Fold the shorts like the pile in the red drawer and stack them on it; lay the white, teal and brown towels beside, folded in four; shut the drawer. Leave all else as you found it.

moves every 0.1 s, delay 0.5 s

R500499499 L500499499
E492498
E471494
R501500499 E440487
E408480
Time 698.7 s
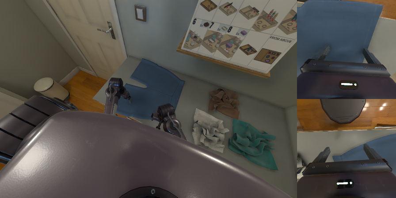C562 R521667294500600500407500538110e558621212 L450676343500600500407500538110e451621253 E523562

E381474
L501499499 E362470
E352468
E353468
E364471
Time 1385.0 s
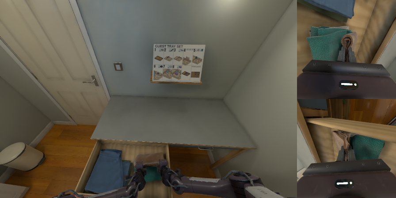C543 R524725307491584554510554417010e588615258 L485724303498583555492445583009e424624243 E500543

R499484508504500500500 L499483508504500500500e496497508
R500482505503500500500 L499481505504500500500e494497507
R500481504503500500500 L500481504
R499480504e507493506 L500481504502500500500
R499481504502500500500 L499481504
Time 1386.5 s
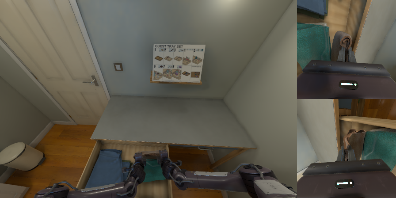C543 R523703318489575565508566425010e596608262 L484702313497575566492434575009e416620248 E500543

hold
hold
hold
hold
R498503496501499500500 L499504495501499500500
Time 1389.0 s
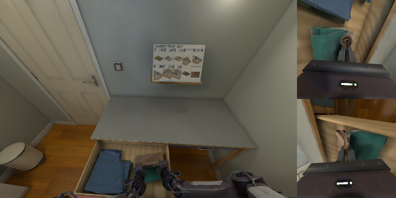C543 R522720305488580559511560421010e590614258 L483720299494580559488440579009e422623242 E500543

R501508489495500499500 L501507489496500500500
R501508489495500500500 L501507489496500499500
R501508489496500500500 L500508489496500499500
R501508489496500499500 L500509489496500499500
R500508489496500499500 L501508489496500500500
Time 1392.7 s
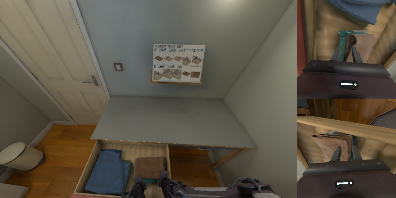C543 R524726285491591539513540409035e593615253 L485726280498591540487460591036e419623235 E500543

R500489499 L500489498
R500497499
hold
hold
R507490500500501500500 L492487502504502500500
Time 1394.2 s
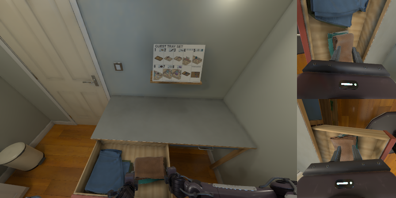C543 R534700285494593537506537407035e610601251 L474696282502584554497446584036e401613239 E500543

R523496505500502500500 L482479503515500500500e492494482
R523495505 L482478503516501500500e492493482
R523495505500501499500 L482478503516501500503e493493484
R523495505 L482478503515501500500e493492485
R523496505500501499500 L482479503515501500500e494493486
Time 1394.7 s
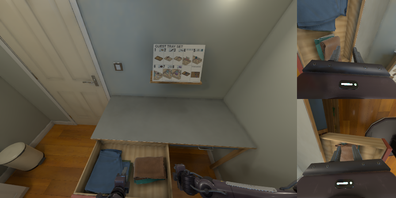C543 R546696287497593537504537407035e618593248 L464684285503566575499425566040e395609237 E500543

R524496505500502499500 L482479503515500500500e496494488
R523496504 L484479502514500500500e497494487
R513497502 L490487501509500500500e498496490
R504499500
hold
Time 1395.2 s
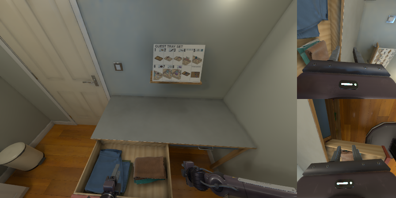C543 R560694291498593537502537407035e623584246 L454672287504542591501409542043e391605228 E500543

hold
B499500500
B493499500
B481498500
B468496500
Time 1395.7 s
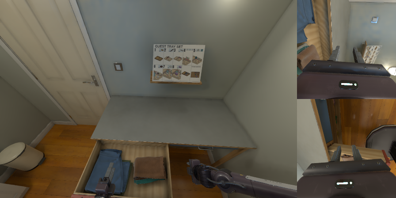C543 R567693293499593537501537407035e626579244 L449665288504526596501404526043e389602223 E500543

B457494500
B448493500
B443493500
B441492501
R499500502 B443492501
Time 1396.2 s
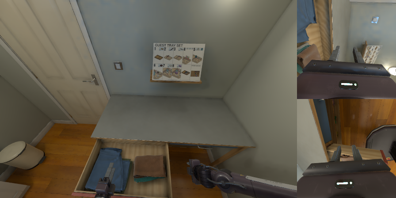C543 R567693291500593536501536407035e626579243 L449665287504527596501404527043e389602222 E500543

B447493500
B454494500
B464495500
L499500501 B476497500
B489499500
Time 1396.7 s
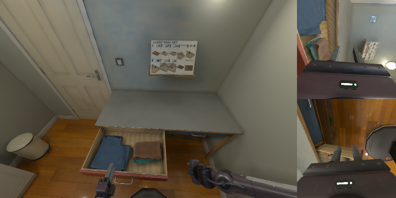C543 R567693293499593537501537407035e625579248 L449665288504526596501404526043e389602227 E500543

hold
hold
hold
hold
hold
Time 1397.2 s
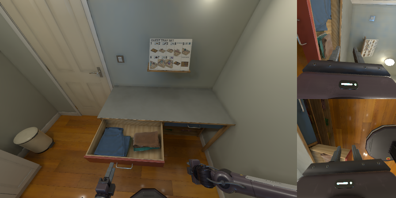C543 R567693294499593537501537407035e625579247 L449665289504526596501403526043e389602226 E500543

hold
hold
hold
hold
hold
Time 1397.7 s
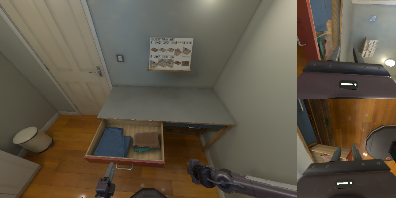C543 R567693292499593537501537407035e626579243 L449665288504527596501404527043e389602222 E500543

R500501499 L500501498
R500504498e500505500 L500504498e500505500
R500508498e500509500 L500509499e499510500
R499512499e500513500 L499513499e499513500
R499516500e500517500 L499516499e500516500
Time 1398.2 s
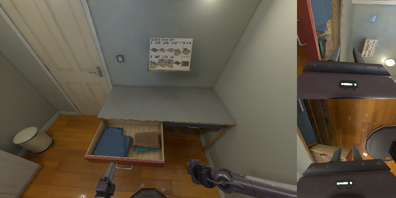C543 R567693293499593537501537407035e626579244 L449665288504527596501404527043e389602223 E500543

R500521499e499520500 L499520499e501520500
R500524499e499523500 L500524499e502522500
R499523499e499523501 L500524499e502522500
R499520499e500521501 L500520499e500520500
R500518499e500519500 L499518499e499519500
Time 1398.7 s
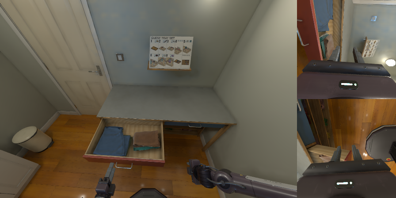C543 R567693293499593537501537407035e626578244 L449665288504526596501404526043e389601223 E500543

R500518499e500519500 L499519499e499519500
R500520499e500520500 L500520499e500520500
R500520499e500521500 L500520499e500520500
R499519499e500520500 L499519499e499520500
R499519499e500521500 L499519499e499520501
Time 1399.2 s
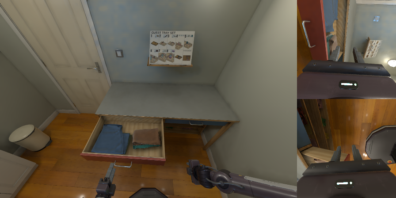C543 R567695293499593537501537407035e625579245 L449667288504526596501404526043e390602223 E500543

R500520499e500521500 L500520499e500521501
R500520499e500520500 L500520500e500521500
R500520499e500521500 L500520500e500520500
R500519499e500520500 L500519499e500520500
R500519500e500520500 L500520499e500520500
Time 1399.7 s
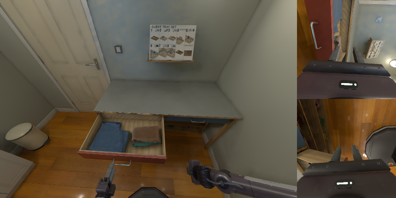C543 R567695293499593537501537407035e625579245 L449667288504526596501404526043e390602223 E500543

R499519500e500520500 L499519499e500520500
R499520499e500520500 L499519499e500520500
R500520499e500520500 L500520499e500520500
R500519499e500520500 L500520499e500520500
R500519499e500520500 L500519499e500520500
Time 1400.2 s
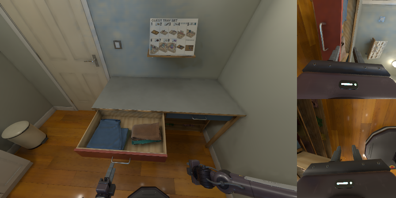C543 R567695293499593537501537407035e625579245 L449666288504526596501404526043e390602223 E500543

R500519499e500520500 L500520499e500520500
R500519499e500520500 L500520499e500520500
R500519500e500520500 L499519499e499520500
R499520500e500521500 L499519500e499520500
R499520499e500521500 L500520500e500520500
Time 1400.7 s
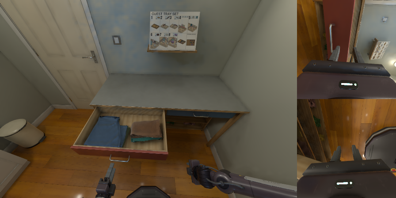C543 R567695293499593537501537407035e625579245 L449667288504526596501404526043e390602223 E500543

R500518499e500519500 L500519499e500520501
R500514499e501516500 L500515499e498518501
R500510499e502513500 L500510499e497514501
R500506499e501507500 L499506499
R500502500e500503500
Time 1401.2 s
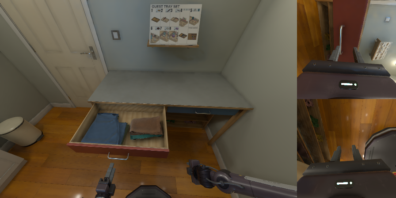C543 R567695293499593537501537407035e625579244 L449666288504526596501404526043e390602223 E500543

hold
hold
L500501501
L501502507e502501498
L501504514e503501496
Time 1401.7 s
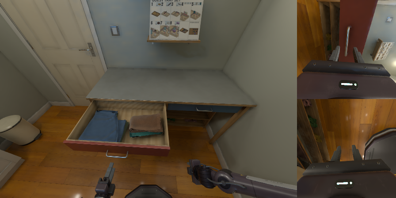C543 R567692292499593537501537407035e626578244 L449664288504526596501404526043e389602223 E500543

L501505517e503501495
L501505517e503502495
L501504517e503503496
L501504517500501500500e503503497
L501504517e503503501
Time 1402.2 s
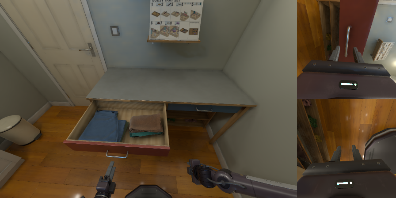C543 R567693293499593537501537407035e626579244 L449665291504526596501404526043e389602223 E500543

L501504516
L500502509
L499501502501500501500
L500500499
L500499499500500500490
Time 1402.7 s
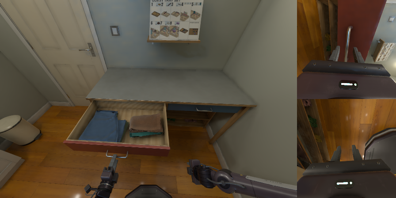C543 R567693293499593537501537407035e626579244 L450668301505526596501404526043e391604220 E500543

hold
L500500499
hold
L500500499500500500489
hold
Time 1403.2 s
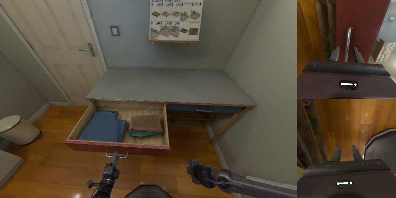C543 R567693293499593537501537407035e626579244 L450669304505525597502403525043e392605222 E500543

hold
hold
L500500499500500500489
hold
hold
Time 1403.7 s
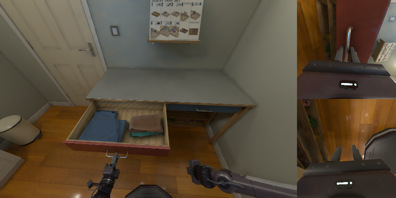C543 R567693293499593537501537407035e626579244 L450669304505526596502403526022e392605222 E500543

hold
L500500499500500500489
hold
hold
hold
hold
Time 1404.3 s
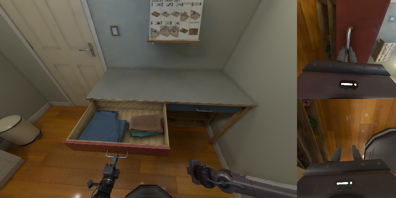C543 R567693293499593537501537407035e626579244 L450669304505526596501403526011e392605222 E500543

hold
L500501502
L500501506
L500501511500501500500
L500501516
L500501523
L500501530
L501501534
L501501535
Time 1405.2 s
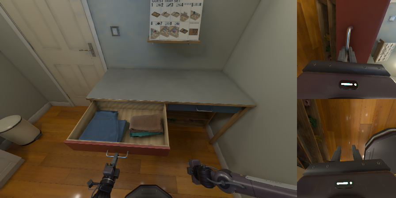C543 R567693293499593537501537407035e626579245 L450669305505526597501403526010e392605223 E500543

L501501534
L501501534
L501501534
L501501534
L501501534
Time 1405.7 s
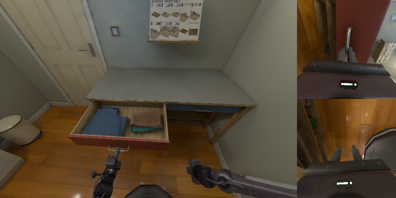C543 R567693293499593537501537407035e626579245 L451669316505526596501403526010e393606226 E500543

L501501533
L502501533
L502501534
L502501534
L502501533
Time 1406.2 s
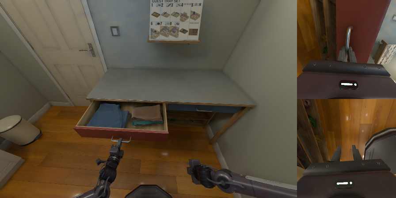C543 R567693293499593537501537407035e626579245 L451669331505526596501403526010e395609232 E500543

L502501533
L502501533
L502501533
L502501533
L502501532
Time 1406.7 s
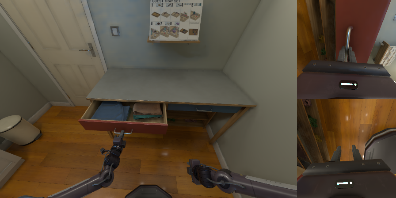C543 R567693293499593537501537407035e626579245 L452669345505526597501403526010e399612239 E500543

L502501532
L502501532
L502501533
L502501532
L502501532
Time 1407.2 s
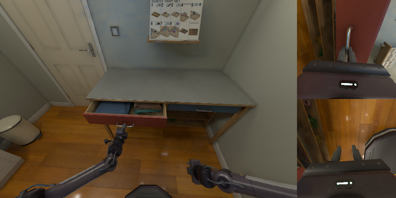C543 R567693293499593537501537407035e626579245 L453669360505525597501403525010e403614246 E500543

L502501532
L502501532
L502501532
L502501532
L502501529
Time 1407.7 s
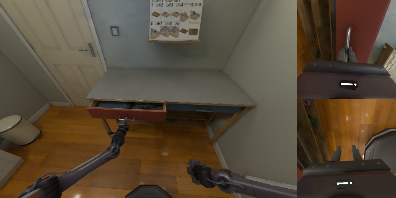C543 R567693293499593537501537407035e626579245 L454669375506525597501403525010e409615255 E500543

L502501523
L502501520
L502501519
L502501520
L502501520
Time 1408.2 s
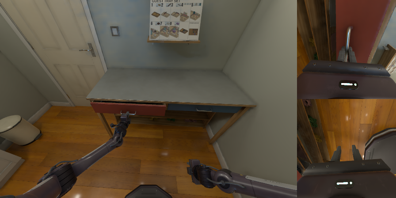C543 R567693293499593537501537407035e626579245 L455669390506525597501403525010e417615264 E500543

L501501516
L501501509
hold
hold
hold
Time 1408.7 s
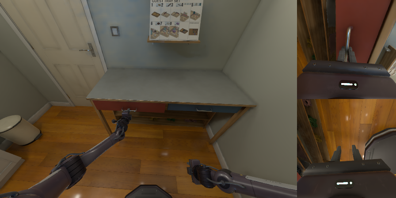C543 R567693293499593537501537407035e626579245 L455669399506525597501403525010e424614272 E500543

hold
L501501505
L501501507
L501501509
L501501510
L501501510
L501501509
L501501509
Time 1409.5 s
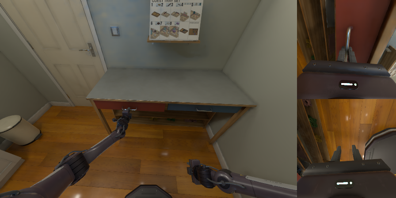C543 R567693293499593537501537407035e626579245 L455669401506525597501403525010e426613274 E500543

L501501509
L501501510499500500500
L501501510
L501501509
L500501509
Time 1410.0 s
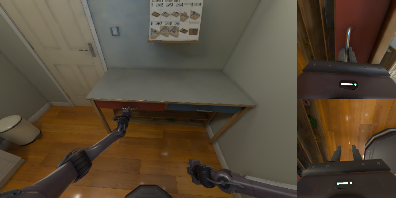C543 R567693293499593537501537407035e626579245 L455669403506525597501403525010e429612276 E500543

L500501509
L500501509
L500501509
L500501511
L500501512
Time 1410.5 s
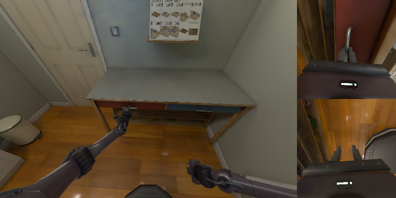C543 R567693293499593537501537407035e625579245 L455669406506526596501403526010e431611278 E500543

L500501500
hold
hold
hold
hold
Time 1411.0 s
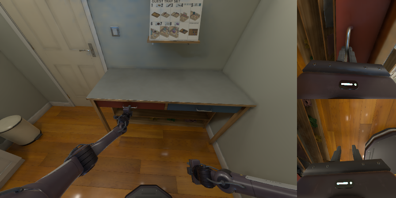C543 R567693293499593537501537407035e625579246 L456669408506526596501403526010e434610281 E500543

hold
L499499499500500500500
hold
hold
hold
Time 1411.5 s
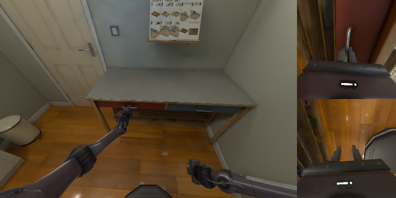C543 R567693292499593537501537407035e626579244 L455669407505526596501403526010e432610279 E500543

L499499499500500500510
L499499499500500500503
L499499499500500500515
hold
hold
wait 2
